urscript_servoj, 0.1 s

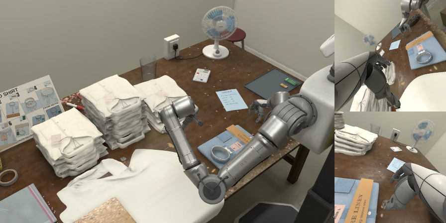R joints 3 21 -54 130 -19 -94 81, 431 -90 128, 9 23 -97, 93 -37 0, 38, tips 13 13 134, 16 88 135, 6 46 80, -11 44 71. L joints 4 52 25 114 -94 95 126, 447 399 342, 23 7 -97, -39 92 -3, 104, tips 9 10 133, 25 -112 135, 6 -113 135, -11 -113 131. Torso joints 823. Base. Camera -369 1155 1373, 60 -47 -65, -61 -79 0
servoj([0.0566, 0.3688, -0.9405, 2.2602, -0.3363, -1.6377, 1.4069]) # right
rq_move(162) # right
set_thumb([0.013, 0.013, 0.134]) # right
set_index([0.016, 0.088, 0.135]) # right
set_middle([0.006, 0.046, 0.080]) # right
set_ring([-0.011, 0.044, 0.071]) # right
servoj([0.0680, 0.9163, 0.4428, 1.9822, -1.6319, 1.6495, 2.1926]) # left
rq_move(0) # left
set_thumb([0.009, 0.010, 0.133]) # left
set_index([0.025, -0.112, 0.135]) # left
set_middle([0.006, -0.113, 0.135]) # left
set_ring([-0.011, -0.113, 0.131]) # left
set_torso([0.823])
set_base([0.000, 0.000, 0.0000])

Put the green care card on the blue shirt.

servoj([0.0229, 0.4365, -0.8134, 2.2962, -0.2951, -1.6408, 1.4399]) # right
set_index([0.016, 0.088, 0.136]) # right
set_middle([0.007, 0.047, 0.079]) # right
set_ring([-0.011, 0.044, 0.070]) # right
set_ring([-0.011, -0.112, 0.131]) # left
